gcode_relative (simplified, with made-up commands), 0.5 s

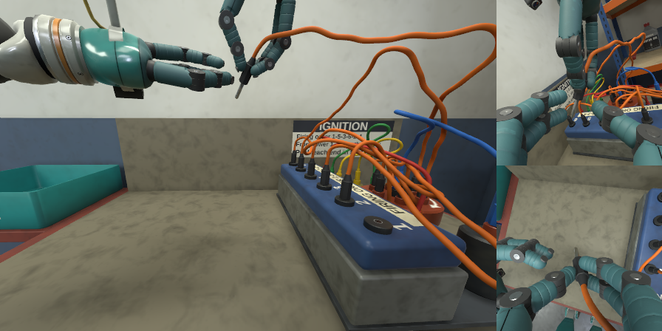R 488 -29 1165, 31 24 -92, 21 -96 -18, 4, tips 0 -11 144, 12 8 146, -12 11 146. L 479 19 1146, 40 -92 1, -82 -36 -45, 26, tips 0 22 146, 12 -21 146, -12 -21 146. Base. Head -4 13. Camera 200 -7 1070, 97 -7 -23, -7 -100 0

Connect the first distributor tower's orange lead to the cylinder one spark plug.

T1 G91 G1 X-2.6 Y-3.2 Z-0.4 A-1.7 B0.2 C2.3 S0.0
T2 G91 G1 X-1.4 Y14.5 Z0.1 A0.0 B0.0 C0.0 S26.6
